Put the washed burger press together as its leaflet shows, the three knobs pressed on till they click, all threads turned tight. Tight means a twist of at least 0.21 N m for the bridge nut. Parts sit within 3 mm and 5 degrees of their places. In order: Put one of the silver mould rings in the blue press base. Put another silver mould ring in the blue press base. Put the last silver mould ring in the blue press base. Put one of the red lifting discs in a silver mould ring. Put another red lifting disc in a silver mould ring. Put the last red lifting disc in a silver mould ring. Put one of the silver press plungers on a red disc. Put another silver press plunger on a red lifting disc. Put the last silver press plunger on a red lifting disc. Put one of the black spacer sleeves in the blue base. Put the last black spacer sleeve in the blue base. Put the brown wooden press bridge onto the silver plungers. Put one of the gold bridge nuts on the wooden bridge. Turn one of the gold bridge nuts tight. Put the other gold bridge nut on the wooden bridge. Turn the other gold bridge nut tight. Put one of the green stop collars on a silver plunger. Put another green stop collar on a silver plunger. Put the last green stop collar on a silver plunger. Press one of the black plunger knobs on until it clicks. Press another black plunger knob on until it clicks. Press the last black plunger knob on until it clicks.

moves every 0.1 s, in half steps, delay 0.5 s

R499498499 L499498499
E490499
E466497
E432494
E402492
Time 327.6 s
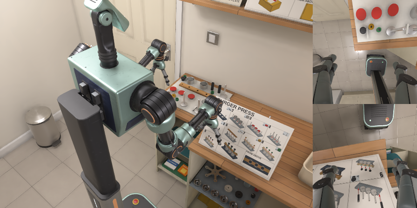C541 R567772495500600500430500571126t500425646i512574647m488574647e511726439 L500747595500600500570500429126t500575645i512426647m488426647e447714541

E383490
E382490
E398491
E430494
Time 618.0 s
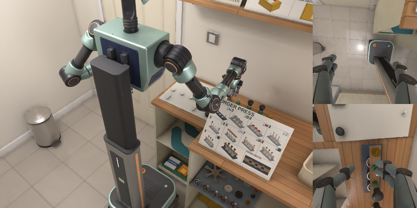C541 R608760563501600501562499579045t500468645i512531646m488531646e560719501 L438768602500600500580500440126t500575645i512426647m488426647e374710555

R448560470
R469560479
R486538488
R497512495
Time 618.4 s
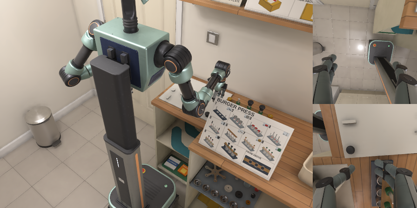C541 R588768565501600500562499579045t500468645i512531646m488531646e542726502 L438768602500600500580500440126t500575645i512426647m488426647e374710555

hold
hold
R503514496
R505530495502500500500t500503500i500496500m500497500
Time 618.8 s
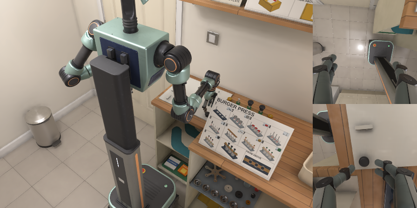C541 R576781559500600499562501579045t500468645i512531646m488531646e529729496 L438768602500600500580500440126t500575645i512426647m488426647e374710555

R503534496t500504500m500496500
R500530498i500495500
R500516498t500504500i500496500m500496500
Rt500504500i500496500m500496500
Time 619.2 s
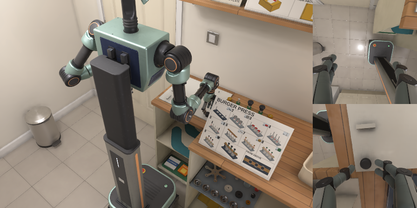C541 R575783559500600499562501579045t500468645i512531646m488531646e528729496 L438768602500600500580500440126t500575645i512426647m488426647e374710555

Rt500504501i500496501m500496501
Rt500504501i500496501m500496501
Rt500504500i500495500m500496500
Rt500505500i500494500m500495500
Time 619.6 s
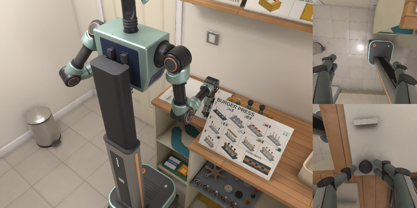C541 R576790559500600500562500579039t500472645i512527646m488528646e528729495 L438768602500600500580500440126t500575645i512426647m488426647e374710555

Rt500501500i500494500m500494500
Rt500505499i500496499m500496499
R498500498t500514494i500490495m500490496
Rt500523490i500484493m500484494
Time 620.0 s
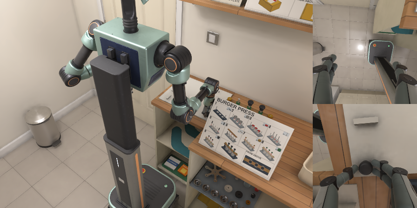C541 R576790559500600500562500579030t500476646i512523647m488524647e528729495 L438768602500600500580500440126t500575645i512426647m488426647e374710555

Rt500524489i500483493m500483493
Ri500483493m500482493
R500482500
R500454500
R502426498
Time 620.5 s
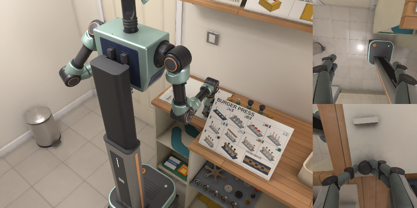C541 R576790559500600500562500579025t500478646i512519647m488520647e528729495 L438768602500600500580500440126t500575645i512426647m488426647e374710555

R504408499
R520402499502500500500
R544410500
R570426502500500498500
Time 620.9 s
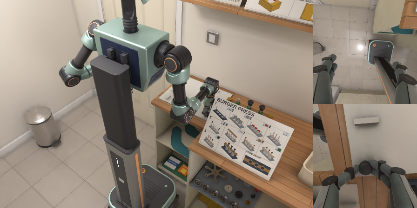C541 R576790559500600500562500579023t500480645i512519646m488520646e528729495 L438768602500600500580500440126t500575645i512426647m488426647e374710555

R589452503
R601470502
R603480503502500500500
R603482503
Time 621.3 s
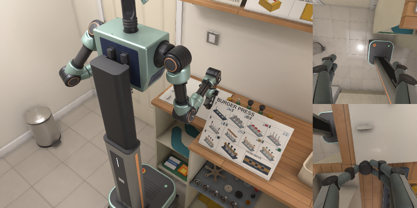C541 R578771559500600501562499579023t500480645i512519646m488520646e533729495 L438768602500600500580500440126t500575645i512426647m488426647e374710555

R605482503502500498500
R597484502
R587486502
R556492502
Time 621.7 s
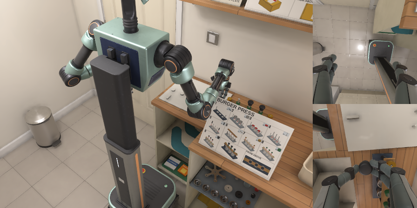C541 R593759559501600501562499579023t500480645i512519646m488520646e553723496 L438768602500600500580500440126t500575645i512426647m488426647e374710555

R524494499
R502496498
hold
R496498497500500498500
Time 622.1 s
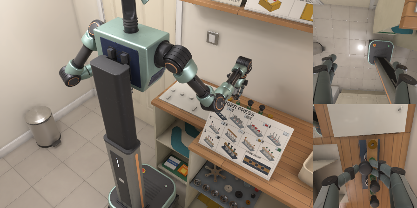C541 R619756560501600502562498579023t500480645i512519646m488520646e568714500 L438768602500600500580500440126t500575645i512426647m488426647e374710555

R492498503
R482500512500500498500
R478504515
R480510511
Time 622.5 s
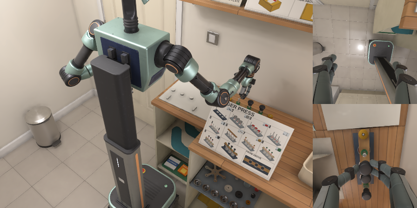C541 R627755560501600502562498579023t500480645i512519646m488520646e572710503 L438768602500600500580500440126t500575645i512426647m488426647e374710555

R487510508
R494506501
R498508498
R498518498
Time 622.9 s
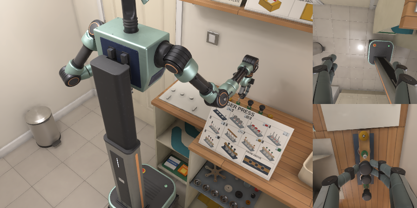C541 R626755561502600502562497579023t500480645i512519646m488520646e571712503 L438768602500600500580500440126t500575645i512426647m488426647e374710555

R498518498
hold
hold
hold
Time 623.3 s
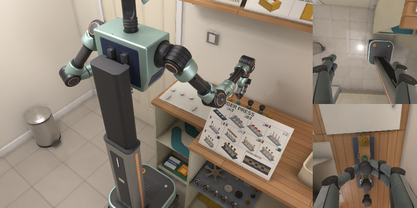C541 R623757564502600502562497579023t500480645i512519646m488520646e568713505 L438768602500600500580500440126t500575645i512426647m488426647e374710555

R498500498
R498504498
R498508500500500498500
R498510500
